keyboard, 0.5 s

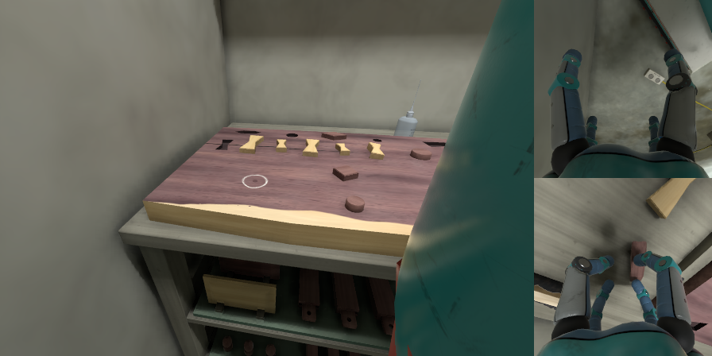R 613 196 429, 1 100 -1, -91 2 42, 40, tips 0 -26 124, 28 0 123, 0 28 124, -28 0 123. L -205 661 -406, 0 100 0, 62 0 79, 126, tips 0 73 123, 73 0 123, 0 -73 123, -73 0 123. Base. Head -52 30. Camera 1040, 0 50 86, 100 0 0

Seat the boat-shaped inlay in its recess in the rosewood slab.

R> a3 f2 s1 x23 thumb 0 8 -2 index -9 0 -2 middle 0 -9 -2 ring 8 0 -2
